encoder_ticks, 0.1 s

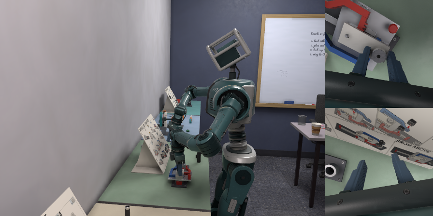R joints 80 50 -107 128 -126 70 55, 380 -160 126, 27 7 -96, 50 -86 8, 49. L joints 40 60 -70 127 -116 79 77, 296 201 77, -7 -13 -99, -25 96 -11, 33. Torso joints 495. Base. Camera 220 1674 703, 11 -98 -19, -99 -12 1
2962,2622,836,3501,613,2839,2673,49,2505,2733,1247,3488,728,2950,2923,33,495,0,0,2048

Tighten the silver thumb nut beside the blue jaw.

2962,2622,836,3501,614,2839,2673,49,2472,2711,1278,3500,679,2995,3264,33,495,0,0,2048
